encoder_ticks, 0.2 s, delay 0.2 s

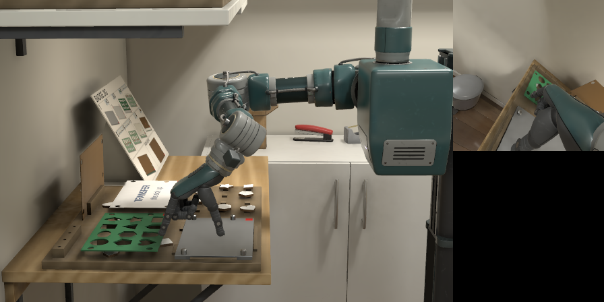R joints 86 7 -96 108 48 -92 102, 466 144 75, 0 0 -100, 100 0 0, 71, tips 15 -12 123, 15 106 124, 7 43 74, -10 40 66, -22 39 60. Torso joints 713. Base. Camera 332 1579 571, 4 -97 -23, -100 -4 -1
3031,2130,958,3273,2597,997,3203,71,15,-12,123,15,106,124,7,43,74,-10,40,66,-22,39,60,713,0,0,2048

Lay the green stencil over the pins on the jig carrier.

3043,2184,962,3213,2613,1017,3186,55,15,0,125,15,95,125,7,43,74,-10,40,66,-21,39,59,713,0,0,2048
